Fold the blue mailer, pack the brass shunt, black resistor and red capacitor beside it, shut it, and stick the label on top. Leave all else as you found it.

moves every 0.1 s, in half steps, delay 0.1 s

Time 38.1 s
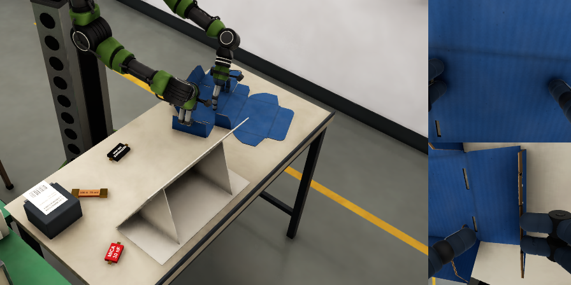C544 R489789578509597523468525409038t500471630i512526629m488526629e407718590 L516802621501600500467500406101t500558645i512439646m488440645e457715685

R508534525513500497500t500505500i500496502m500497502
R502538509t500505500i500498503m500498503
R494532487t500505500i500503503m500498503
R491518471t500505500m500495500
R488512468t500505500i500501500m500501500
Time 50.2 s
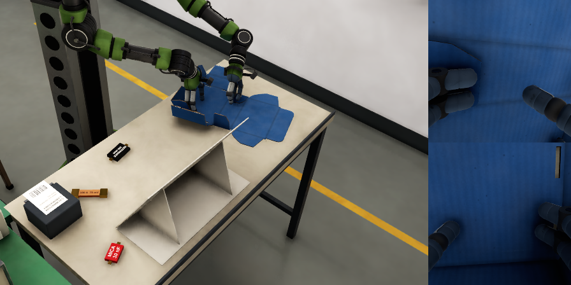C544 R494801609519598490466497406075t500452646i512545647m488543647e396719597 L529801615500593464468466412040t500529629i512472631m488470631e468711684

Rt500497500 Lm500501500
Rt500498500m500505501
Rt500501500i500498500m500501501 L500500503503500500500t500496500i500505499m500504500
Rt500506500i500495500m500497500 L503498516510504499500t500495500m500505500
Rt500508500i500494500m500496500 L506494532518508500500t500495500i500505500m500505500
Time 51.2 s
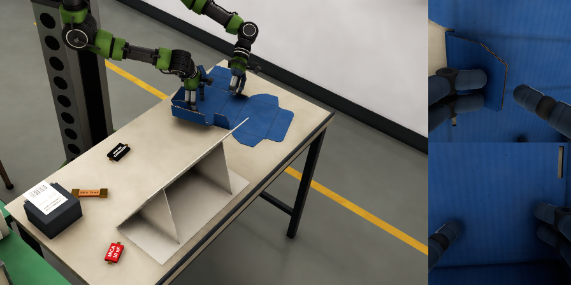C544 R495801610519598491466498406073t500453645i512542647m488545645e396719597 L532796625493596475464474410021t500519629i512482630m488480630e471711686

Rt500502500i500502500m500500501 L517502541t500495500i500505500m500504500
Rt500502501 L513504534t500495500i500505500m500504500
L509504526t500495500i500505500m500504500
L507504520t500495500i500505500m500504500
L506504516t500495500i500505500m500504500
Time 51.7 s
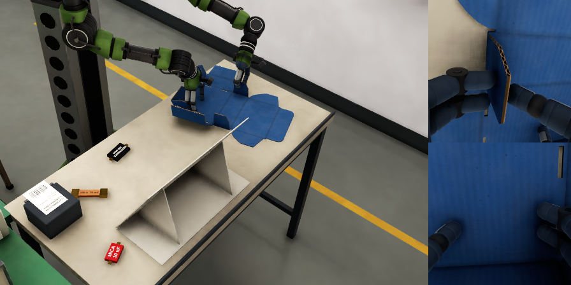C544 R495802609519598491466498406074t500453645i512544647m488544645e396719597 L535797633491596475465474410007t500511629i512489631m488486630e473710688

Ri500501500 L505504512t500495500i500505500m500504500
Rt500501501 L504502507502500499500t500501500i500500499m500504501
L498500504499500493500t500501500m500504501
L494498502498500486500i500500499m500505500
L490496501496500480500t500499499m500500499
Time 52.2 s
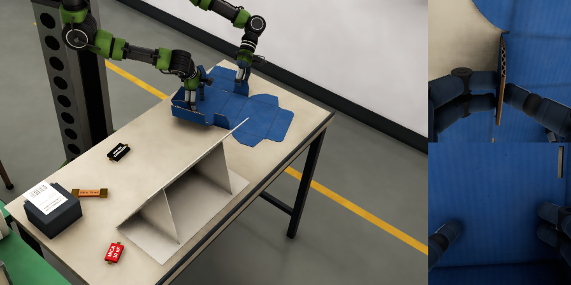C544 R495802609519598491466498406075t500453645i512545647m488544645e396719597 L536797636493597475464474410001t500510630i512491630m488491631e471711689

L489496502495500478500t500494496i500504498m500503497
R493524495 L487496503493500474500t500490493i500507497m500506496
R496524495 L487496503491500471500t500488492i500509495m500508495
L486494502492500470500t500490493
L484494503491498468500
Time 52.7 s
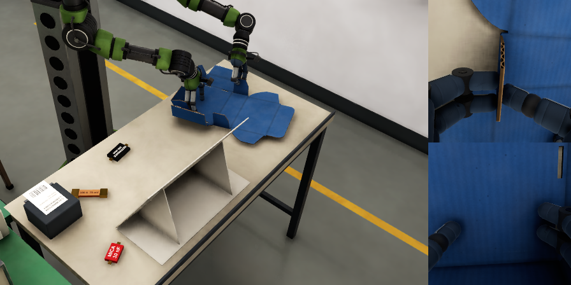C544 R495802609519598491466498406075t500453645i512545647m488544645e397719597 L534796636511595471460477411000t500507628i512492630m488492630e457716693

R496524495 L484494503491498468500i500509495
L484496503491500468500
L481496503493500467500
L479498503493498464500
L474500504493498464500
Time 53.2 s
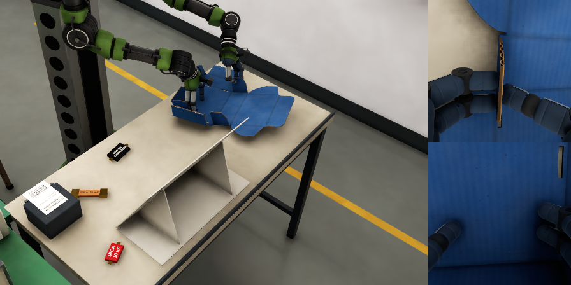C544 R495802609519598491467498406075t500453645i512545647m488544645e397719597 L532795637534587466456483412000t500507628i512492630m488492630e443719698

L473502505496498464500
L466510506502498472500
L460518508510496481500
L457526508513496491500
L458530507513494497500
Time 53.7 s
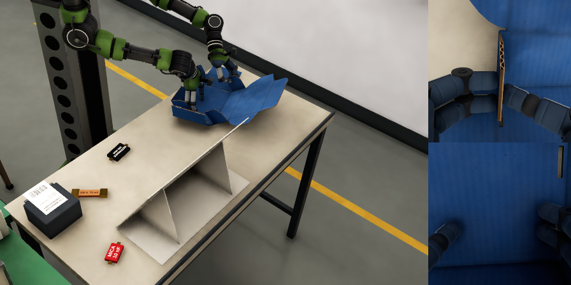C544 R495802609519598491468498405075t500453645i512545647m488544645e397719597 L527796638554578468455494411000t500507628i512492629m488492630e431719702

L466532506510492499500
L471532504507492499500
L480524501t500491495i500510495m500508495
L487518500
hold
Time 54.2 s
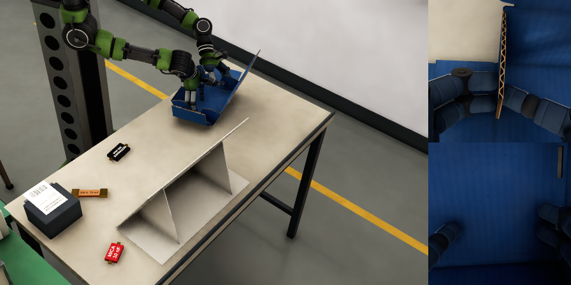C544 R495802609519598491468498405075t500453645i512545647m488544645e397719597 L521800640557578475460500408000t500507628i512491629m488492630e427719704

hold
hold
L494514500509498513500t500493496i500509496
L494520500517498525500t500494497i500508497m500507496
L496522498523496533500t500495498i500507497m500506496
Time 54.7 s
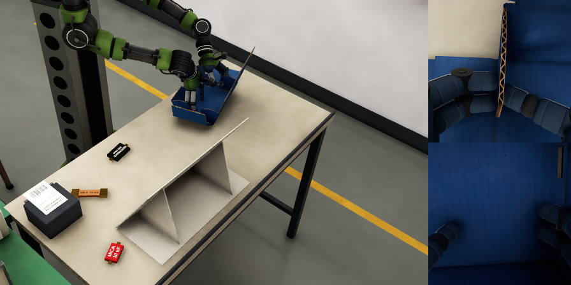C544 R495802609519598491467498405075t500453645i512545647m488544645e397719597 L521801640555580477461501408000t500507628i512492629m488492630e429719703

L496524498526496536500t500496499i500506498m500505497
L497524500526494536500t500497499
L498524501524494534500t500497499i500505498m500504497
L497526503518496524500
L496528501t500498499i500504499
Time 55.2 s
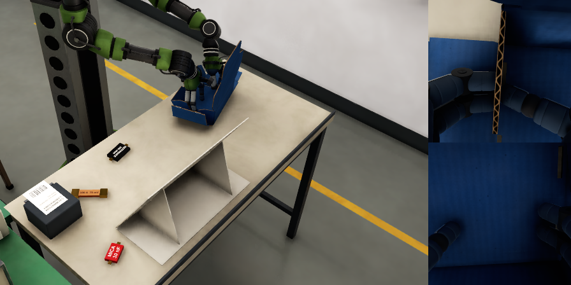C544 R495802609519598491467498406075t500453645i512545647m488544645e397719597 L519805640534594494464507407000t500507628i512492629m488492630e438719699

L496524501505500506500
Lt500498500m500504499
Lt500496498i500503500m500503500
hold
hold
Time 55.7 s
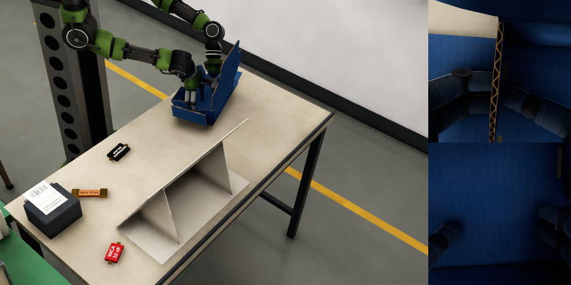C544 R495802609519598491467498406075t500453645i512545647m488544645e397719597 L519806640532595496463509407000t500507627i512492629m488492628e439719698

R499514496
R500500497
R503480497
R504456499
R505432503499498498500m500501500 Lt500497500
R504424507502494499500
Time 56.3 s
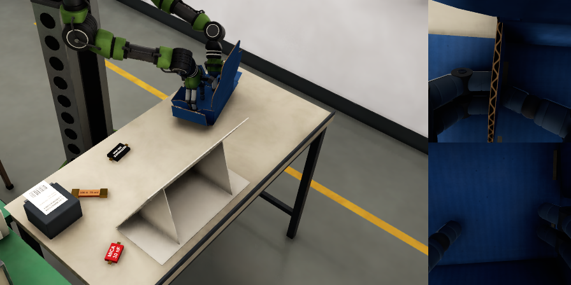C544 R495797609518598490467497406074t500454646i512545647m488545646e396719597 L519806640531595497463509407000t500507627i512492629m488492627e439719698

R508428509505486496500
R511438509508478493500 L494518502m500503501
R516454510511470491500
R518470508512464490500
R521484509515462490500
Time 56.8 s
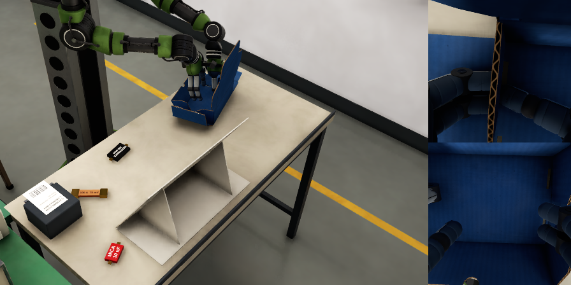C544 R497783611524597498481502402074t500454646i512545647m488545646e396719597 L519806640531595497463509407000t500507627i512491629m488492628e439719698

R518494506514460488500
R512496495506462489500
R504492480495466488500
R490486464479482491500
R479480452469500495500
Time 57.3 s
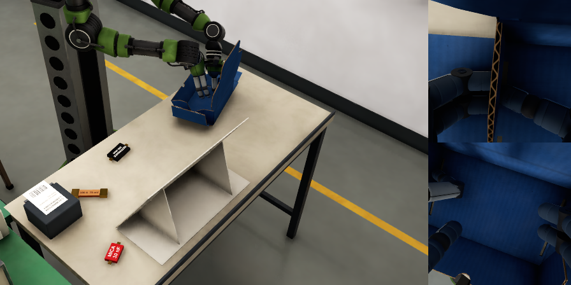C544 R500781610531595509510507401074t500454646i512545647m488545646e399719597 L519806640531595497463509407000t500507627i512491629m488492628e439719698

R470480450463514497500
R470478450462522499500
R468480451462524499500
R467480449462524499500
R460484442462520499500
